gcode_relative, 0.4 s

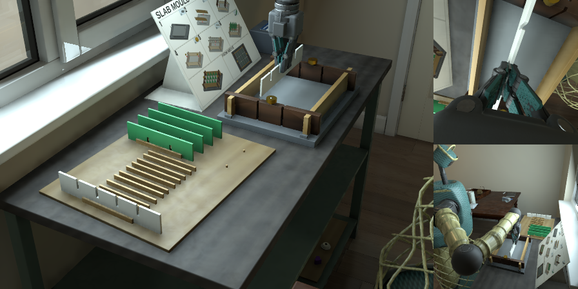R 543 -290 126, 0 0 -100, -90 43 0, 4. Camera 633 1177 754, 5 -85 -52, -100 -6 0

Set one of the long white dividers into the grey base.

G91 G1 X0.5 Y-0.5 Z-8.7 A0.2 B0.2 C0.1 S0.0
